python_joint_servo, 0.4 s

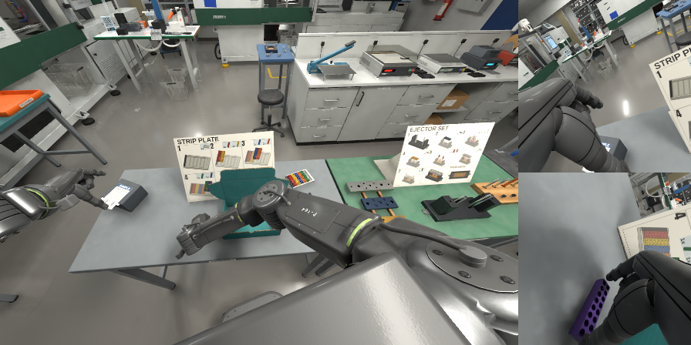R joints 56 -9 -114 62 22 -71 83, 468 92 19, 8 -31 -95, 97 24 0, 59, tips 13 -10 103, 13 86 105, 6 36 62, -8 34 55, -18 33 50. L joints 116 82 -124 131 40 -44 78, 497 276 355, 29 -22 -93, -96 -7 -29, 59, tips 13 10 103, 13 -86 105, 5 -36 62, -9 -34 56, -18 -33 50. Torso joints 909. Base. Head -19 50. Camera 126 -22 725, 60 -21 -77, -33 -95 0
right.servo_j([0.986, -0.161, -1.998, 1.081, 0.382, -1.232, 1.456])
right.gripper.move(0.059)
right.move_thumb(0.013, -0.010, 0.103)
right.move_index(0.013, 0.086, 0.105)
right.move_middle(0.006, 0.036, 0.062)
right.move_ring(-0.008, 0.034, 0.055)
right.move_little(-0.018, 0.033, 0.050)
left.servo_j([2.031, 1.439, -2.166, 2.287, 0.697, -0.771, 1.367])
left.gripper.move(0.059)
left.move_thumb(0.013, 0.010, 0.103)
left.move_index(0.013, -0.086, 0.105)
left.move_middle(0.005, -0.036, 0.062)
left.move_ring(-0.009, -0.034, 0.056)
left.move_little(-0.018, -0.033, 0.050)
torso.move(0.909)
base.move(0.000, 0.000, 0.000)
head.move(-0.332, 0.874)

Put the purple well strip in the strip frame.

right.servo_j([0.971, -0.158, -1.989, 1.070, 0.361, -1.224, 1.452])
right.move_index(0.013, 0.087, 0.104)
right.move_ring(-0.008, 0.034, 0.054)
left.servo_j([2.030, 1.439, -2.167, 2.286, 0.695, -0.770, 1.369])
left.move_thumb(0.013, 0.010, 0.104)
left.move_index(0.013, -0.089, 0.104)
left.move_middle(0.005, -0.037, 0.061)
left.move_ring(-0.009, -0.034, 0.055)
head.move(-0.331, 0.874)
